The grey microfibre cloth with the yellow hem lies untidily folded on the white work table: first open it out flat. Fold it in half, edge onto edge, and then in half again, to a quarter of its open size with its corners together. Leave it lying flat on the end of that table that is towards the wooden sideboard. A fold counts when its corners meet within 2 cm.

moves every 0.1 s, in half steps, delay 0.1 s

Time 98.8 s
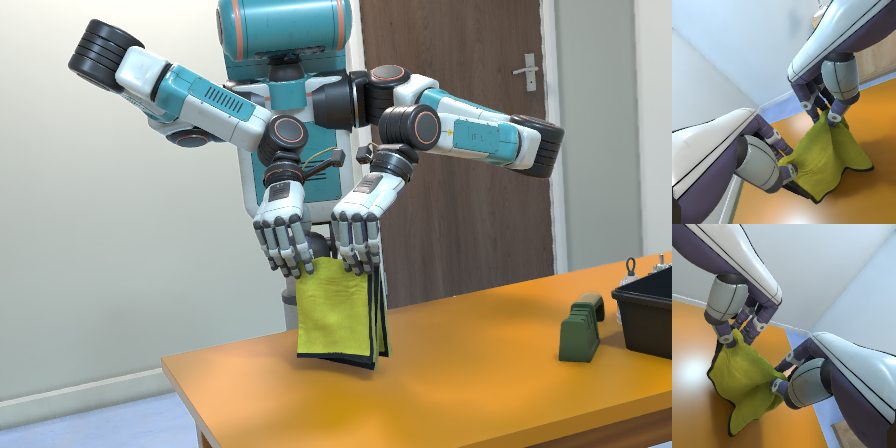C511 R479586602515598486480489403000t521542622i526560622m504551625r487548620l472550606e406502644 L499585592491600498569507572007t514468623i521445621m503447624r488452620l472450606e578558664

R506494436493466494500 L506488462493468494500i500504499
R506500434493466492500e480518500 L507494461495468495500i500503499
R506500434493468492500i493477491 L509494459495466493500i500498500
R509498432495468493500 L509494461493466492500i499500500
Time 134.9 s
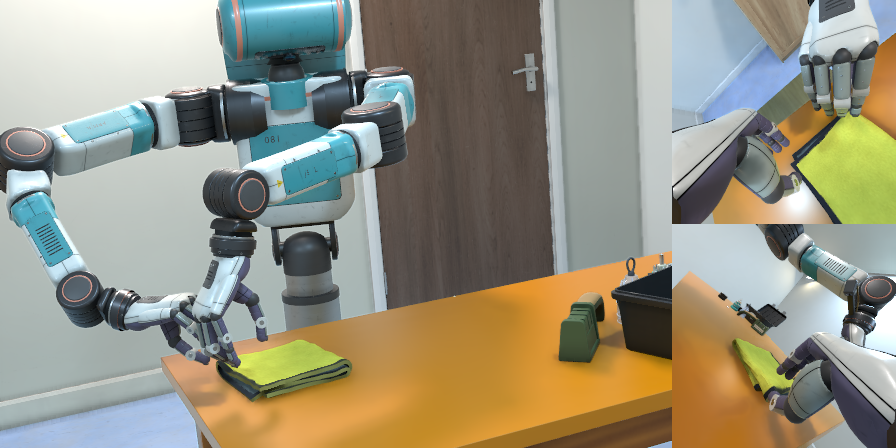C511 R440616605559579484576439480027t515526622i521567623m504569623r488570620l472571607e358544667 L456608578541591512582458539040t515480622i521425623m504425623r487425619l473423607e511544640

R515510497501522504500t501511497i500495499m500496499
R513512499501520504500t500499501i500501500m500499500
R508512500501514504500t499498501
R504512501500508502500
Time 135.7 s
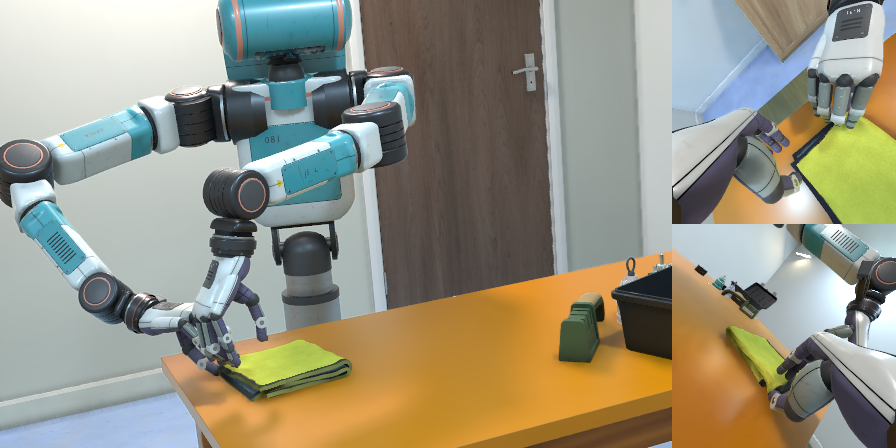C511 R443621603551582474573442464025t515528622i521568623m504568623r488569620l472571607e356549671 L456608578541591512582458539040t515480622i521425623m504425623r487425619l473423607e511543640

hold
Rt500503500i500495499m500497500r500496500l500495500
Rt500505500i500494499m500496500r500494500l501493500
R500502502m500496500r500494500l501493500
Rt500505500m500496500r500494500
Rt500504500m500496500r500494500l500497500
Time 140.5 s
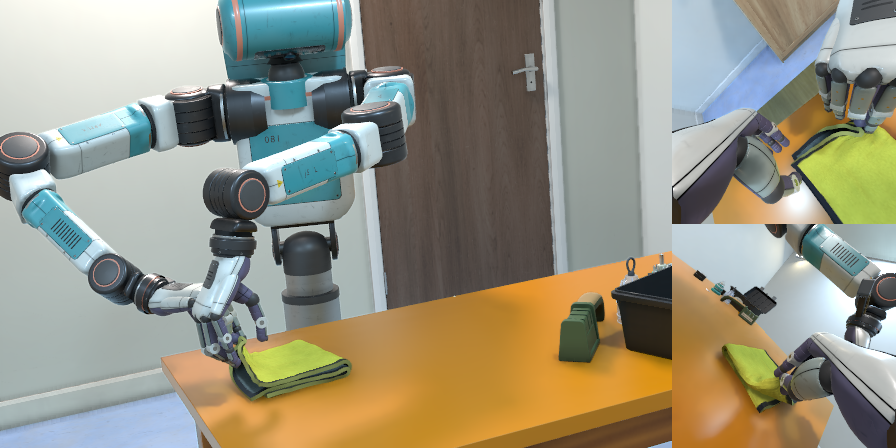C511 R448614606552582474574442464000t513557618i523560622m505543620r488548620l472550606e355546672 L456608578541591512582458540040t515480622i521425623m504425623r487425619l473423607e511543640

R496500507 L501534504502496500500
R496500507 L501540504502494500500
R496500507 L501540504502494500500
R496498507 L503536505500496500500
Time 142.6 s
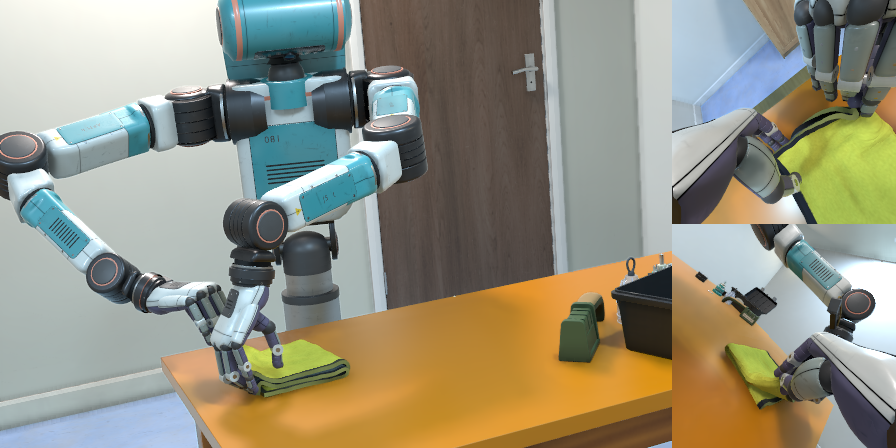C511 R446614608552582474574442464000t513557618i523560622m505543620r488548620l472550606e354546674 L460620582538592514581460544040t515480622i521425623m504425623r487425619l473423607e520550640

L507496504493500515500
L507496506493500515500
L505496505494500511500
L503496505496500507500
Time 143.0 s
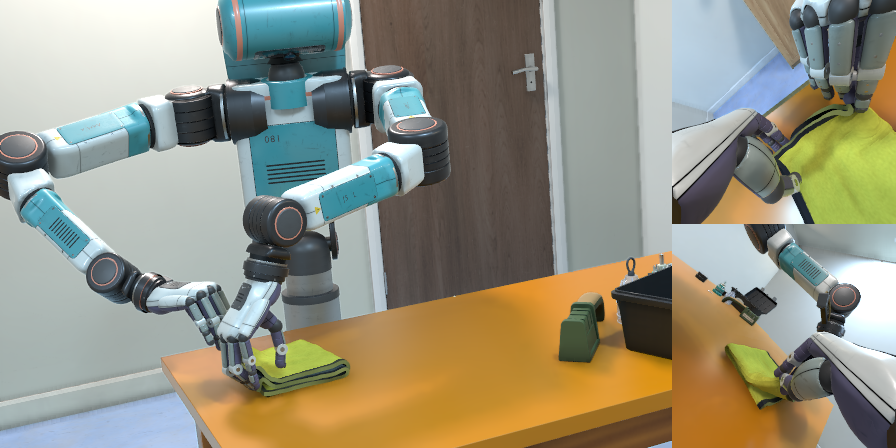C511 R446614608552582474574442464000t513557618i523560622m505543620r488548620l472550606e354546674 L461619583527596509584472546040t515480622i521425623m504425623r487425619l473423607e530552641

hold
hold
hold
Lt500496500i500503500m500503500r500503500l500504500
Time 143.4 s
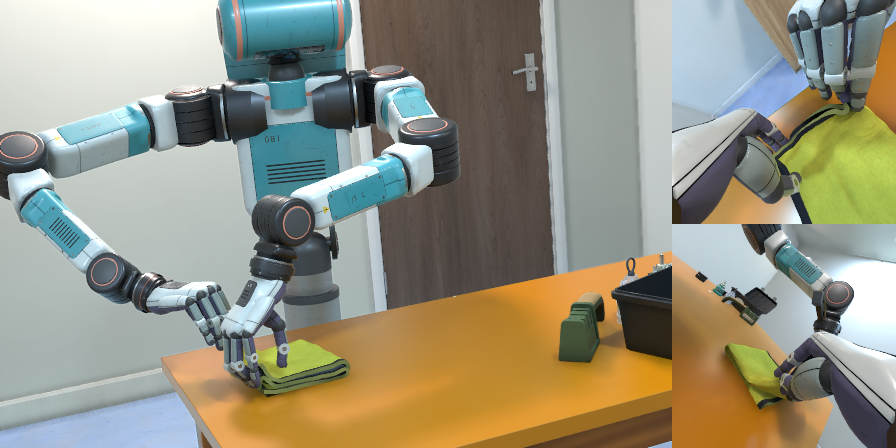C511 R446614608552582474574442464000t513557618i523560622m505543620r488548620l472550606e354546674 L462619583524597507585475546040t515480622i521425623m504425623r487425619l473423607e533553641

L500500500t500494500i500505500m500505500r500505500l500506500
Ll500504500
Lt500496500i500505500m500505500r500505500l500505500
Lt500496500i500505500m500505500r500505500l500507500
Li500505500m500505500r500505500l500507500
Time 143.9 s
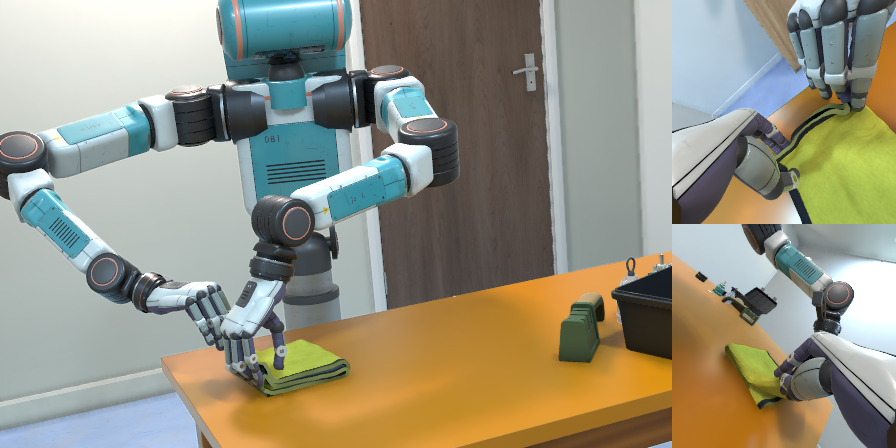C511 R446614608552582474574442464000t513557618i523560622m505543620r488548620l472550606e354546674 L462619583524597507585475546029t515474622i521430623m504430623r487430619l473428607e533553641

Lt500496500i500505500m500505500r500505500l500506500
Lt500496500i500505499m500505500r500505500l500504500
Lt500496500i500505499m500505500r500505500l500503500
Lt500496500i500504499m500505500r500505500l500503500
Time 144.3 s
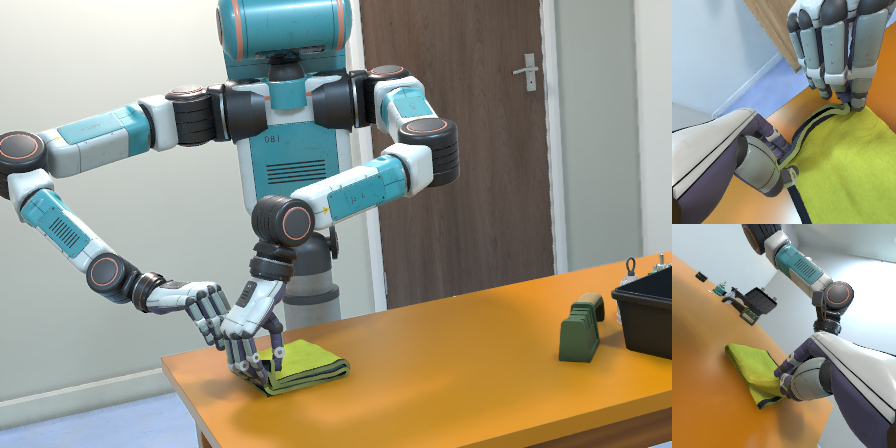C511 R446614608552582474574442464000t513557618i523560622m505543620r488548620l472550606e354546674 L462619583524597507585475546019t515470622i521436623m504436623r487436619l473436607e533553641

Lt500496500i500501500m500505500r500505500
Lt500495500m500505500r500505500l500502500
Lm500505500r500505500l500503500
Lt500496500i500501500m500505500r500505500
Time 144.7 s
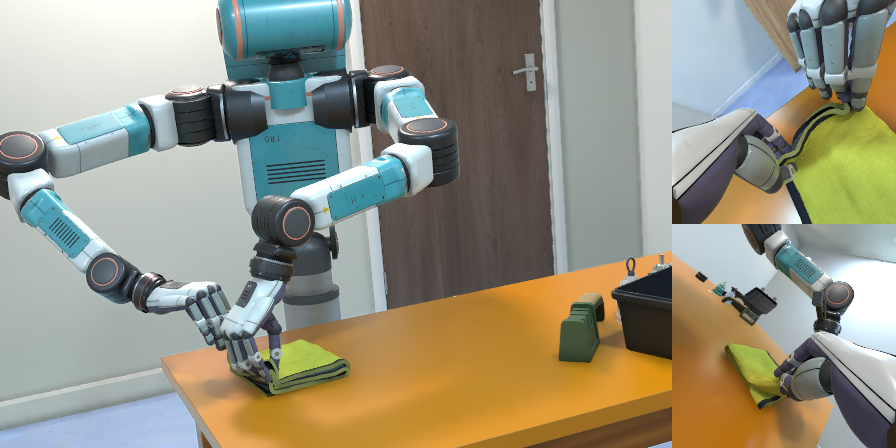C511 R446614608552582474574442464000t513557618i523560622m505543620r488548620l472550606e354546674 L462619583524597507585475546010t515466622i521439622m504442623r487442619l473439607e533553641

Lt500495500m500506500r500505500
Lt500494500i500502500m500506500r500505500l500503500
Lt500494500i500503500m500507499r500505500
Lt500493499i500504499m500508498r500504500l500503500
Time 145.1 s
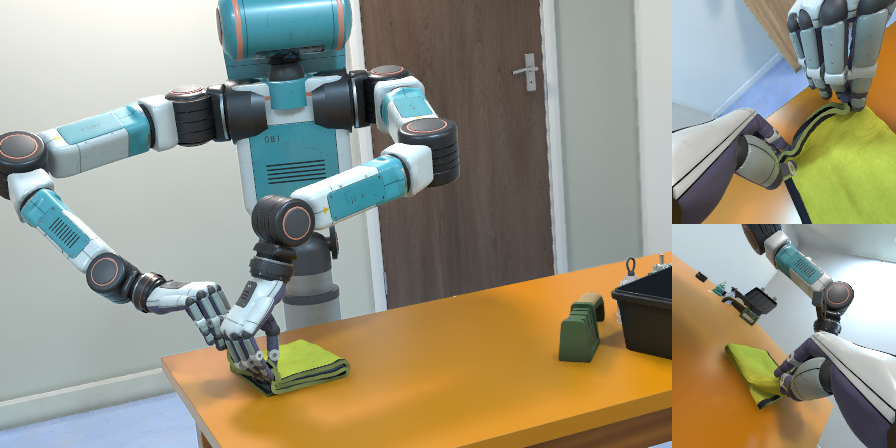C511 R446614608552582474574442464000t513557618i523560622m505543620r488548620l472550606e354546674 L462619583524597507585475546006t515463623i521440622m504445624r487448619l473442607e533553641

Lt500497499i500505499l500504499
Lm501505498l500505499
Li500503499
Li500504499l500503499
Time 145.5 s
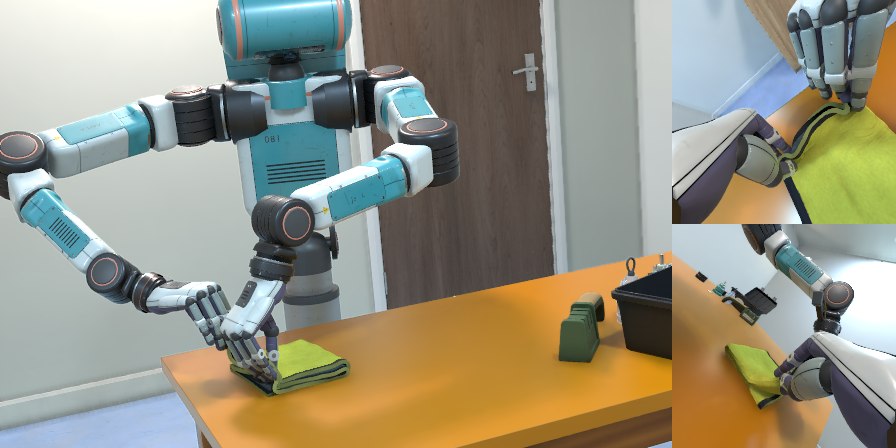C511 R446614608552582474574442464000t513557618i523560622m505543620r488548620l472550606e354546674 L462619583524597507585475546004t515463624i521443622m503447625r487452619l473447607e533553641

Li500504499
Li500504499
Li500505499
hold
hold
Li500505499
hold
Lt499494498i500501500m500505498
Lt500488496i499504499m500507497
Lt501482493i499507498m501508496
Lt501479492i499509497m501509496
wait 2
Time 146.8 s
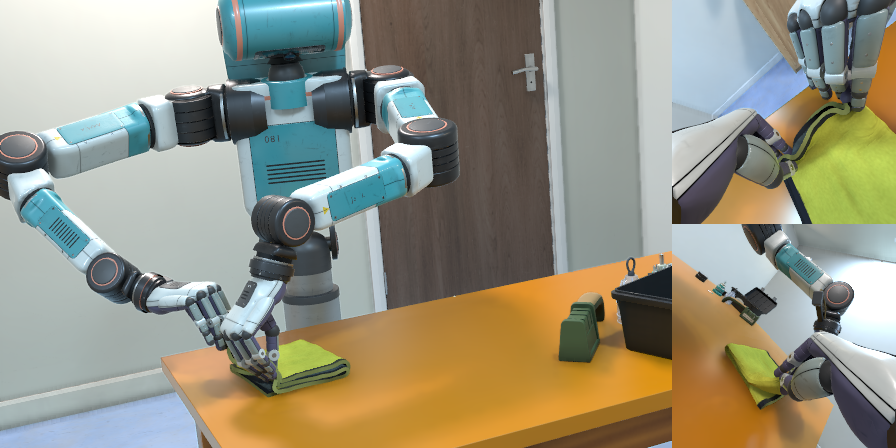C511 R446614608552582474574442464000t513557618i523560622m505543620r488548620l472550606e354546674 L462619583524597507585475546001t516463623i521446621m504448625r487452619l473450606e533553641

L500500500
L498500500
hold
L498500500
hold
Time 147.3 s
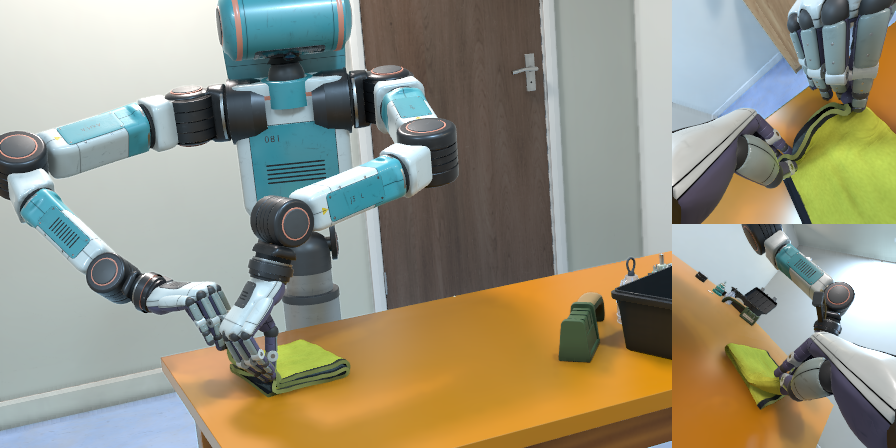C511 R446614608552582474574442464000t513557618i523560622m505543620r488548620l472550606e354546674 L461619583524597507585475546001t516463623i521446621m503448625r487452619l473450606e532553641

L498500500
hold
L498500500
hold
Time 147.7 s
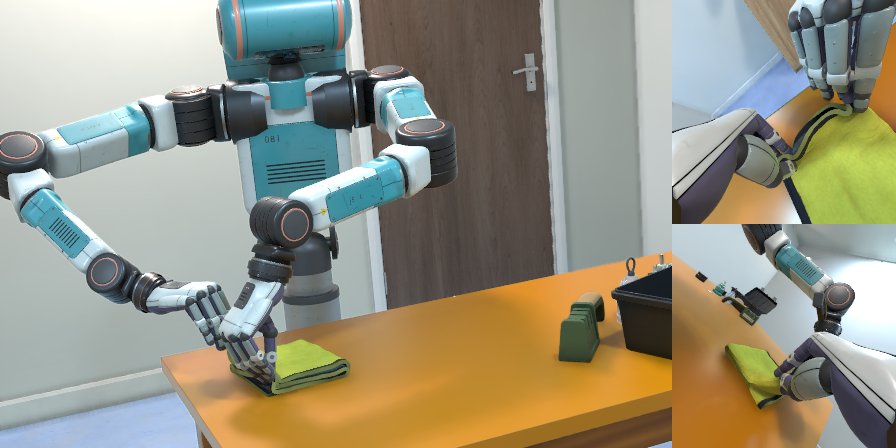C511 R446614608552582474574442464000t513557618i523560622m505543620r488548620l472550606e354546674 L461619583524597507585475546001t515463623i521446621m503448625r487452619l473450606e532553641

L498500500
hold
hold
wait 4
R502498502 L503494503500500502500
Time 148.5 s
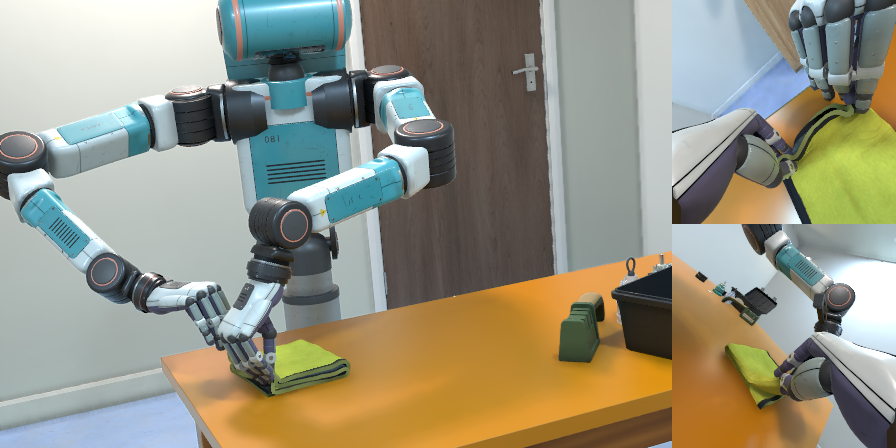C511 R446614608552582474574442464000t513557618i523560622m505543620r488548620l472550606e354546674 L461619583524597507585475546001t515463623i521446621m503448625r487452619l473450606e531553641

R503494503 L505488503499500504500
R505490505 L511480506496498507500
R507486508 L516474510496498509500
R508486508 L518472510496500509500
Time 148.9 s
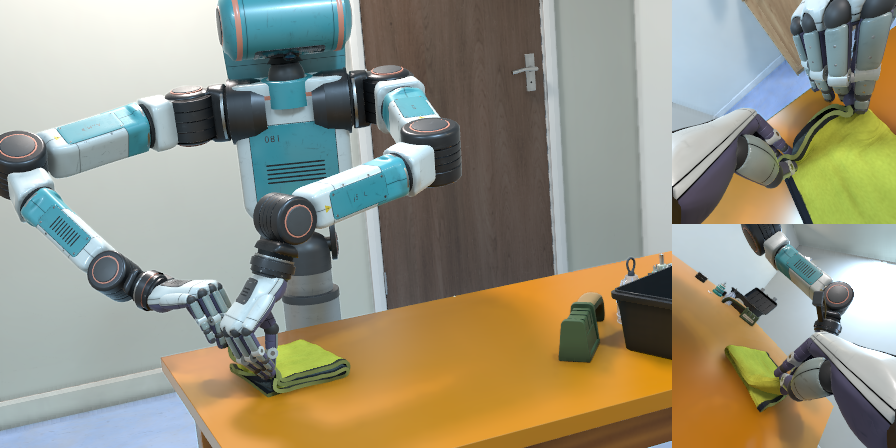C511 R447613609551582474574442464000t513557618i523560622m505543620r488548620l472550606e353546674 L462617583521598506586479547001t515463623i521446621m503448625r487452619l473450606e535553642

R509486506 L516472510498500510500
R505490505 L513478507499500506500
R503492505 L507486506499500504500
R502496502 L503494503t502480492
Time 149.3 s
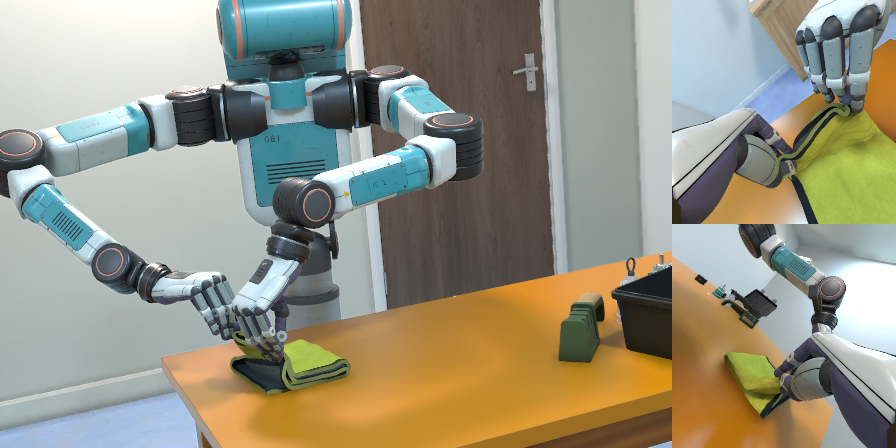C511 R449611610551582474574442464000t513557618i523560622m505543620r488548620l472550606e353545675 L465612585515599504587485548001t515463623i521445621m503447625r487452619l473450606e543552643

hold
hold
hold
R502498500 L496504499
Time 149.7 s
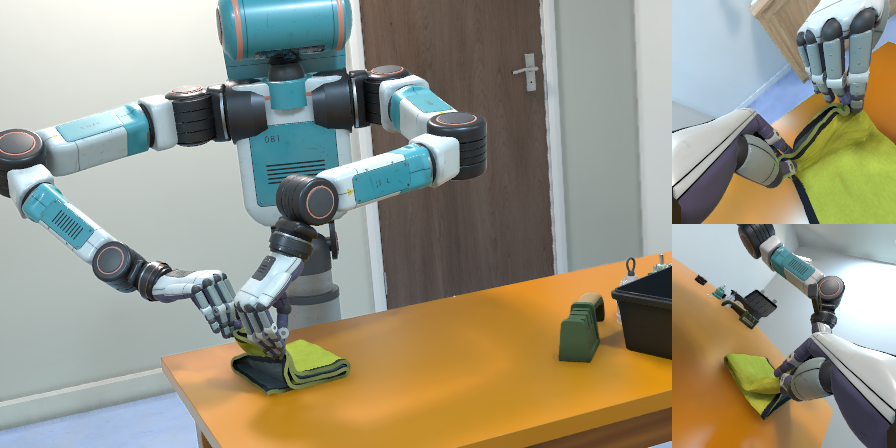C511 R449610610552582474574442464000t513557618i523560622m505543620r488548620l472550606e353545675 L465611585514599504587486548001t515463623i521445621m503447625r487452619l473450606e544552643

R504496499 L492510498501500496500
R507492497 L489516495502500492500
R509490498 L486522491502500492500
R509488498 L484526490502500492500
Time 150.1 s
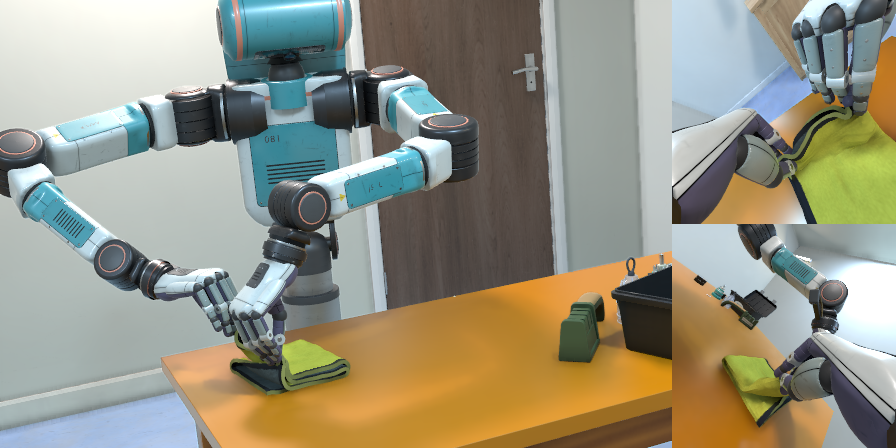C511 R450609610551582474574442464000t513557618i523560622m505543620r488548620l472550606e353545674 L464614584518598505586482548001t515463623i521446621m503447625r487452619l473450606e541552643

R509490498 L484526490504500491500
R508492500 L487518493502500492500
R506494499 L493512496501500496500
L498506498500500498500
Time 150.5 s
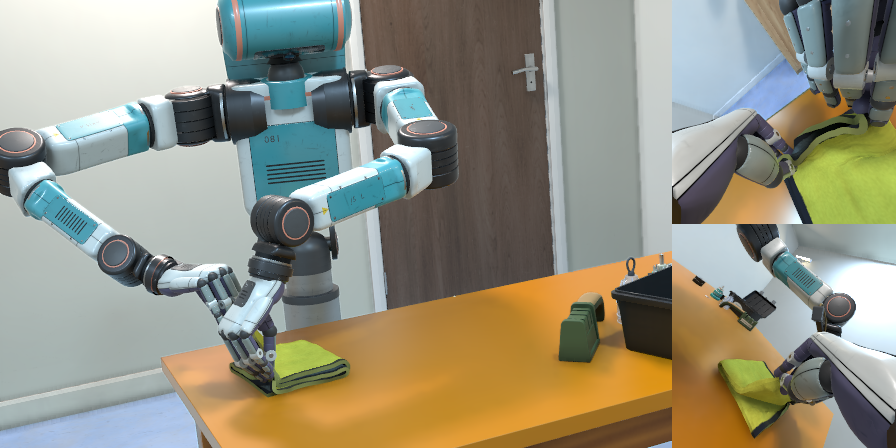C511 R451608609551582474574442464000t513557618i523560622m505543620r488548620l472550606e353544673 L461619583523597507585477547001t515463623i521446621m503448625r487452619l473450606e532554641

hold
L498498502i499509497
hold
hold
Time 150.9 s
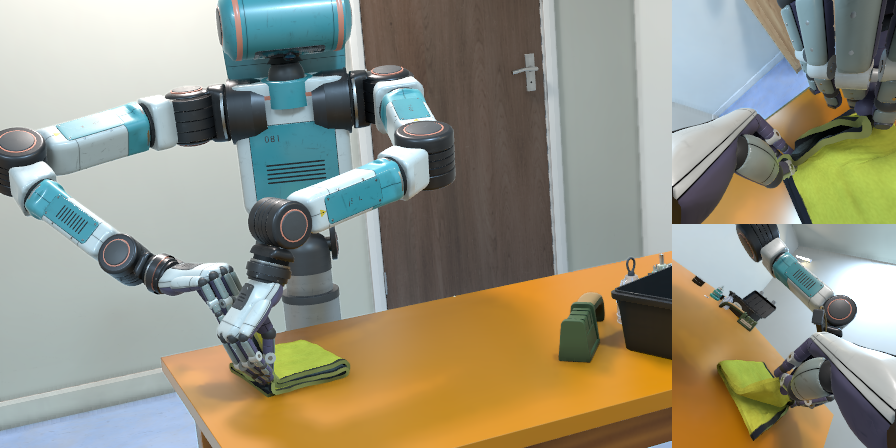C511 R452607609552582474574442464000t513557618i523560622m505543620r488548620l472550606e354544673 L460619582524597507585476547001t515463623i521446621m503448625r487452619l473450606e531554641

Ll501502500
Lt501488494i500502499m501502497r500494501l499497501
Lt500503498i500491502m500489499r499484501l499486502
Lt500514499i500483502m501483499r499479500l499476502
L500500500t499517499i499483501m500481498r500481499
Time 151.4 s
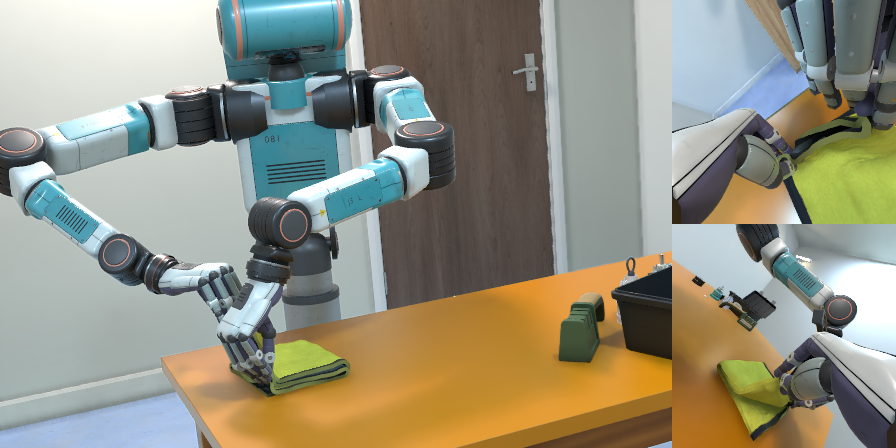C511 R452607609552582474574442464000t513557618i523560622m505543620r488548620l472550606e354544673 L460619582524597507585476547003t516462622i522443622m504445624r487446620l472446607e531554641

hold
Lt500506500i500496500m500494499r501494499l501495499
Lm500499500
hold
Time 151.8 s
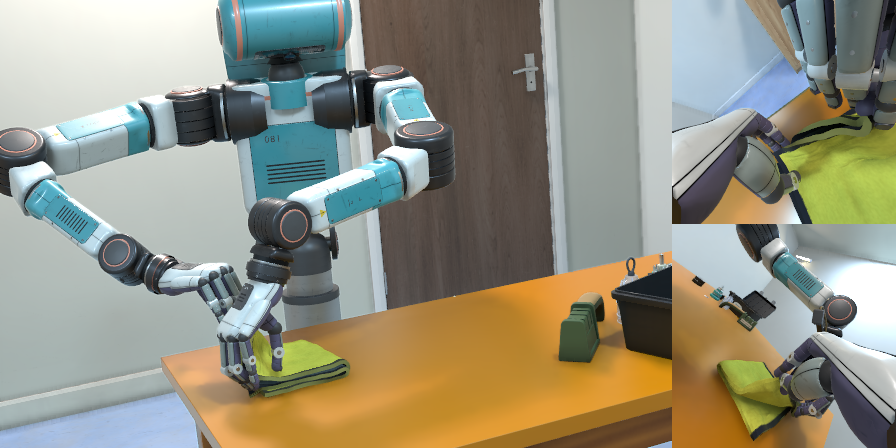C511 R452607609552582474574442464000t513557618i523560622m505543620r488548620l472550606e354544673 L460619582524597507585476547037t515478621i521427623m504426622r487428619l472426608e531554641

Lt500499500l500499500
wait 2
L498498500
L496498499500500498500
L495498497503500497500
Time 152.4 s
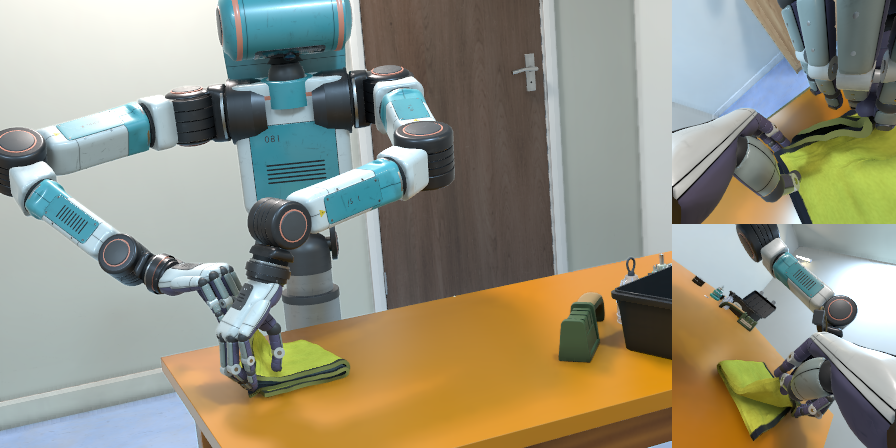C511 R452607609552582474574442464000t513557618i523560622m505543620r488548620l472550606e354544673 L460619582524597507585476547036t515478622i521427623m504427623r487427619l473425608e531554641

L495496497503500497500
L493496496503500495500
L491496496504500493500
L489496494501500494500
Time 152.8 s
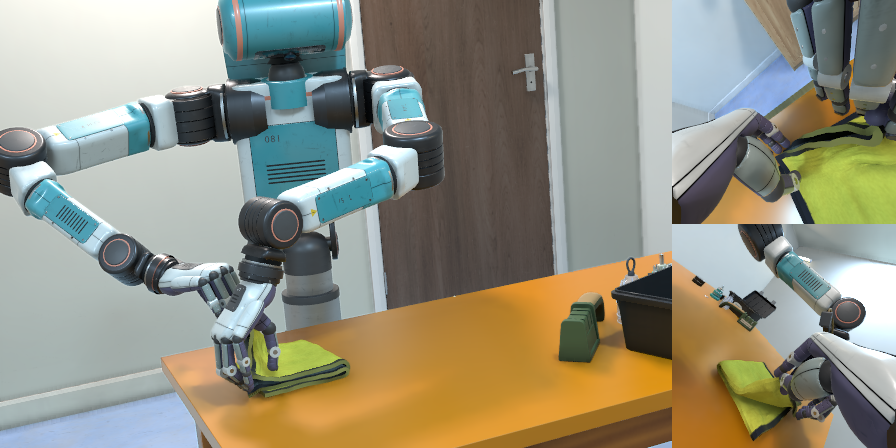C511 R452607609551582474574442464000t513557618i523560622m505543620r488548620l472550606e354544673 L459619581527596510584471546036t515478622i521427623m504427623r487427619l473425608e526553641

L491496494501500494500
L493496496503500495500
L494496499503500497500
L497498497
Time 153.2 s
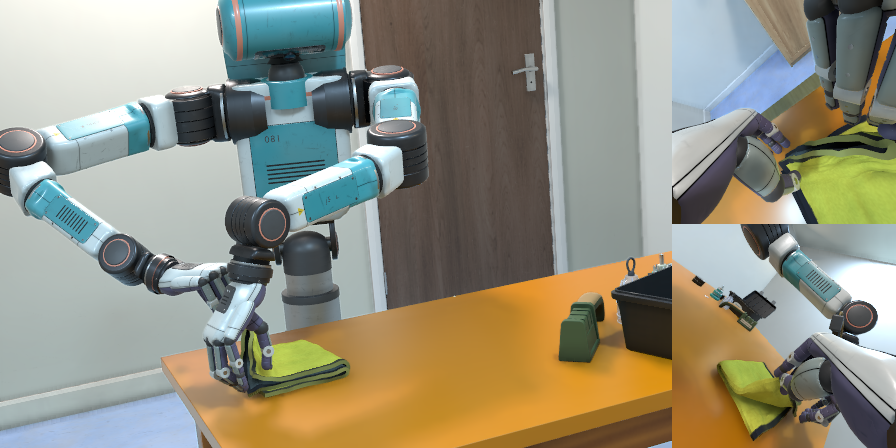C511 R452607609552582474574442464000t513557618i523560622m505543620r488548620l472550606e354544673 L457618580531594512583467546036t515478622i521427623m504427623r487427619l473425608e520552640

L498500498500500498500
hold
hold
hold
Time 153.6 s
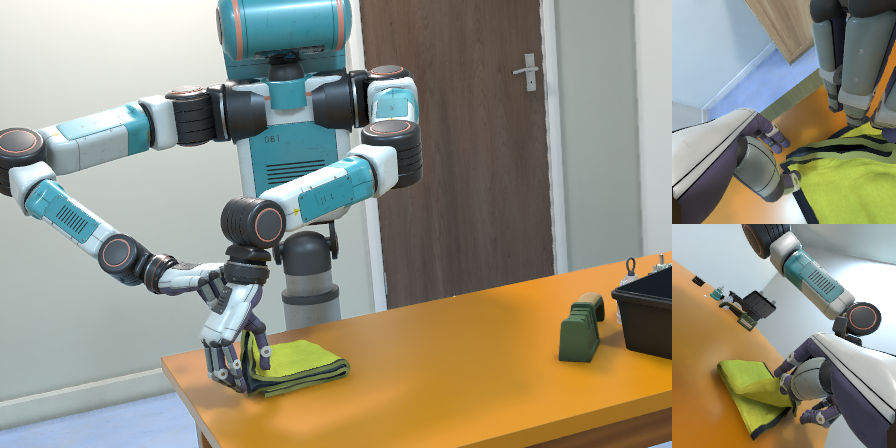C511 R452607609552582474574442464000t513557618i523560622m505543620r488548620l472550606e354544673 L456618580532594512582466545036t515478622i521427623m504427623r487427619l473425608e518552641

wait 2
L499498506506504501500
L497500512514508503500
L494502517521514505500
L493502521525516506500
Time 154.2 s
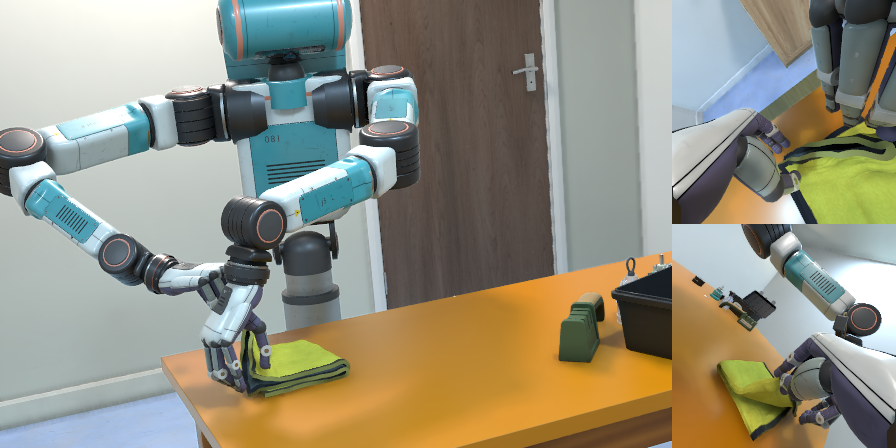C511 R452607609551582474574442464000t513557618i523560622m505543620r488548620l472550606e354544673 L456618581532593516584464541036t515478622i521427623m504427623r487427619l473425608e516553641

L495502521523516507500
L502502519519512506500
L507502514512506503500
L510500510
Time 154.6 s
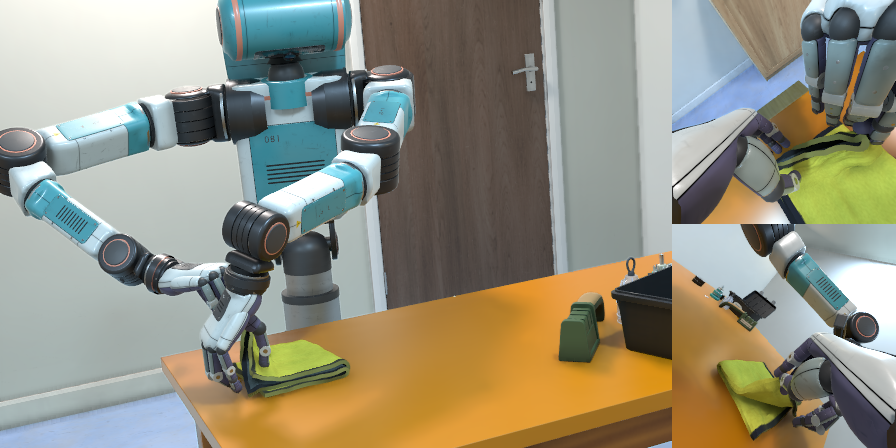C511 R452607609551582474574442464000t513557618i523560622m505543620r488548620l472550606e354544673 L455619586530591528590463525036t515478622i521427623m504427623r487427619l473425608e508554642

L512498509
L515498505
L512496501
L511492496
